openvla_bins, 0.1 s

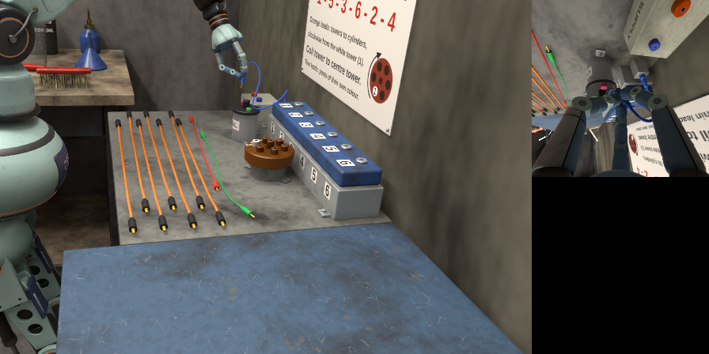R -73 -305 1551, 39 92 1, 92 -39 -6, 5, tips 0 -7 144, 13 0 146, -9 7 146. Base. Camera 552, 8 -90 -42

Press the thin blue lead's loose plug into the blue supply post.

128 124 138 138 139 127 0 128 128 128 128 128 128 128 128 128 128 128 128
